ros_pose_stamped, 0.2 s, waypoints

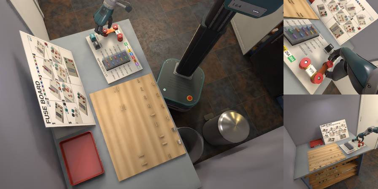R 186 -563 56, -1 1 -100, 91 -42 -1, 38, tips 15 20 124, 24 74 126, 7 74 126, -10 40 65, -21 39 59. Base. Camera 796 -244 1045, -32 -2 -95, -31 95 8
pose: {position: {x: 0.1860, y: -0.5634, z: 0.0559}, orientation: {x: -0.844, y: -0.537, z: 0.001, w: 0.005}}
gripper: {position: 0.0385}
thumb: {thumb_x: 0.0149, thumb_y: 0.0202, thumb_z: 0.1244}
index: {index_x: 0.0240, index_y: 0.0736, index_z: 0.1257}
middle: {middle_x: 0.0065, middle_y: 0.0739, middle_z: 0.1255}
ring: {ring_x: -0.0101, ring_y: 0.0395, ring_z: 0.0655}
little: {little_x: -0.0211, little_y: 0.0389, little_z: 0.0593}
base: {forward: 0.0000, left: 0.0000, turn_left: 0.000}

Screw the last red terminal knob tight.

pose: {position: {x: 0.1878, y: -0.5644, z: 0.0577}, orientation: {x: -0.733, y: -0.680, z: -0.007, w: 0.002}}
thumb: {thumb_x: 0.0150, thumb_y: 0.0210, thumb_z: 0.1247}
index: {index_x: 0.0241, index_y: 0.0737, index_z: 0.1257}
middle: {middle_x: 0.0065, middle_y: 0.0732, middle_z: 0.1255}
ring: {ring_x: -0.0101, ring_y: 0.0405, ring_z: 0.0658}
little: {little_x: -0.0207, little_y: 0.0390, little_z: 0.0596}
base: {forward: 0.0000, left: -0.0001, turn_left: 0.000}
